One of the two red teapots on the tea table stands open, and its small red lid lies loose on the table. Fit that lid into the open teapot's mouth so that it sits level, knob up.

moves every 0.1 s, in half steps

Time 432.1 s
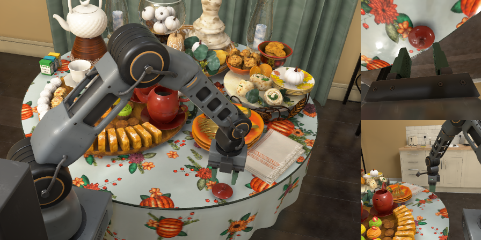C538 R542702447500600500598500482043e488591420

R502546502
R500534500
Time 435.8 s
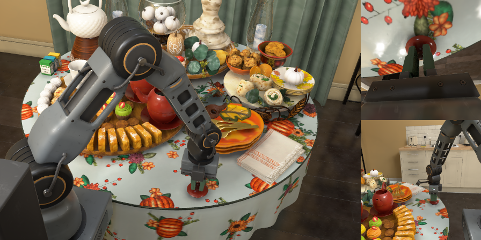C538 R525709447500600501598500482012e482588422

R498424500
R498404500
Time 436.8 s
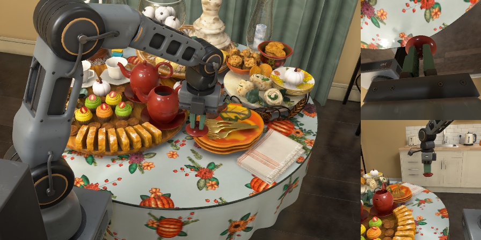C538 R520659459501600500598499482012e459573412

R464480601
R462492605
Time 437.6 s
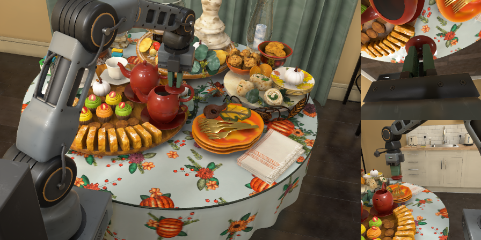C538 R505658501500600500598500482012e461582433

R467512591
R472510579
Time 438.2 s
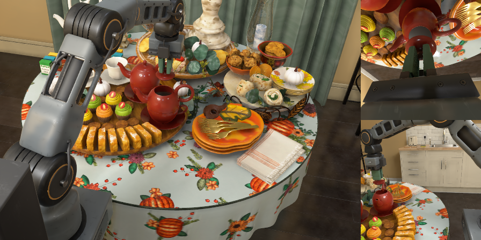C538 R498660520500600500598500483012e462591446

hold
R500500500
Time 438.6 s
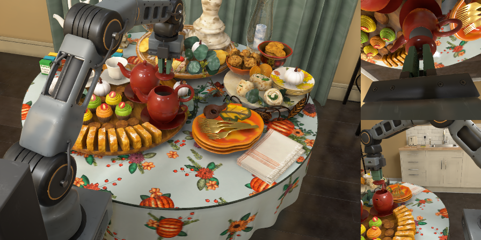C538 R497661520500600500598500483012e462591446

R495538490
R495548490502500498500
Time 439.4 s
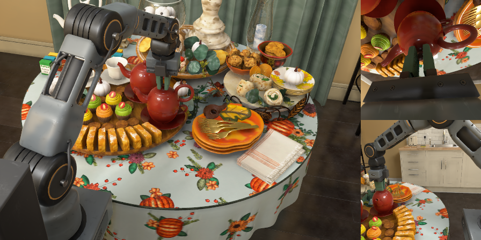C538 R497674519503600502598498483012e462592446

hold
R500502500500500500510
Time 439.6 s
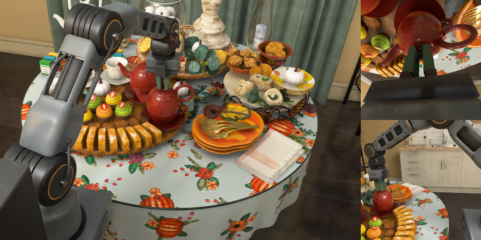C538 R497674519502600502598498483011e462592446

R500500500500500500514
R500498500
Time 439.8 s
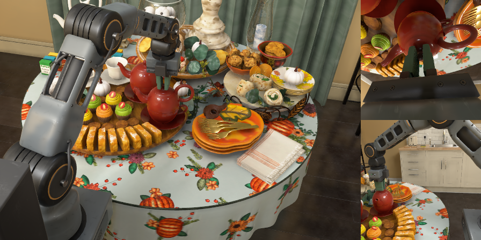C538 R497674519502600502598498483011e462592446

hold
hold
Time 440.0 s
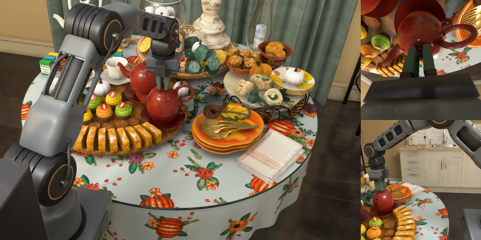C538 R497674519502600502598498483011e462592446

hold
hold
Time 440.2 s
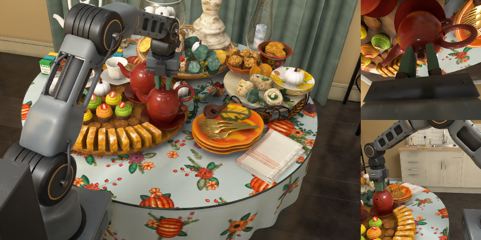C538 R497674519502600502598498483025e462592446

hold
hold
R500498500
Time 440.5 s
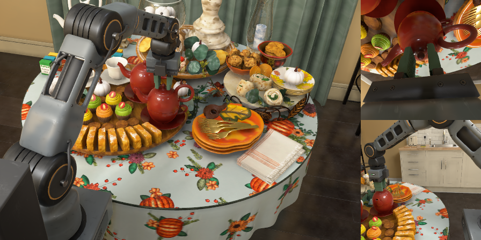C538 R497674519502600502598498483025e462592446

R500480498
R497458492500500500509
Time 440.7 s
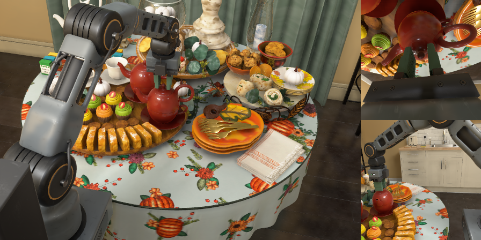C538 R497673519502600502598498483025e462591446

R491436483
R486428473498500500520
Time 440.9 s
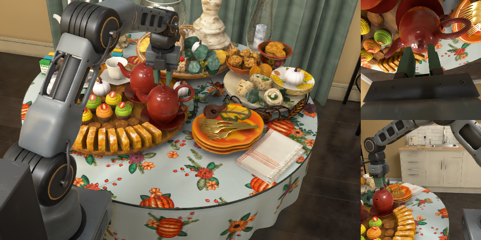C538 R496667517503600502598498483025e460589443

R483430467
R485442467500500500522
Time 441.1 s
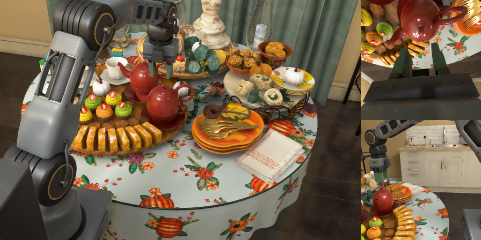C538 R494659514503600501598498483043e458585439

R488456473
R492466481
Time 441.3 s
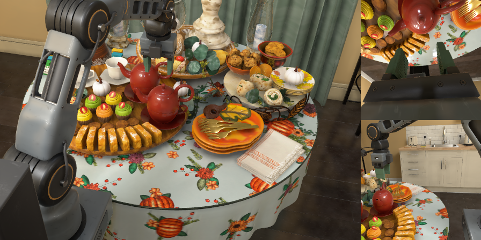C538 R493654511503600502598498483056e457582435

R495480490
hold
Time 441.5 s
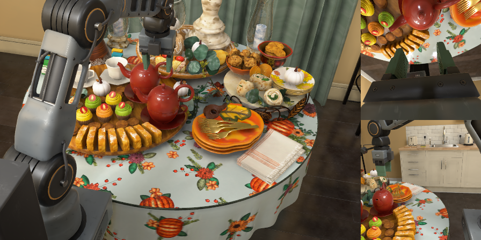C538 R492651509503600502598498483056e456581434

hold
hold
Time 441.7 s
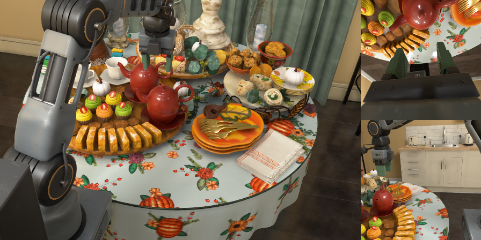C538 R492651510503600502598498483056e456581434

hold
hold
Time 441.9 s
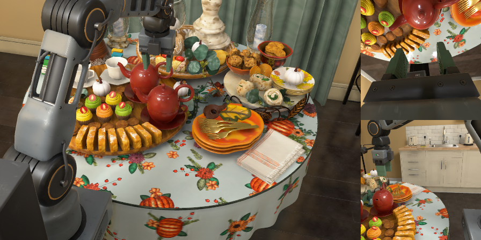C538 R492651509503600502598498483056e456581434

hold
hold
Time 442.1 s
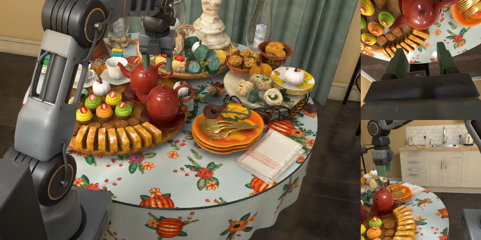C538 R492651510503600502598498483056e456581434

hold
hold
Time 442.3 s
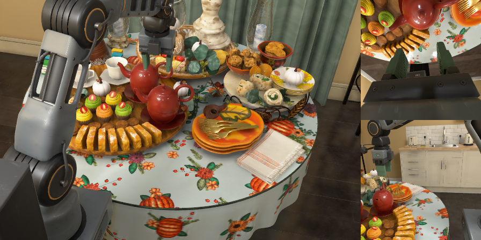C538 R492651510503600502598498483056e456581434

done
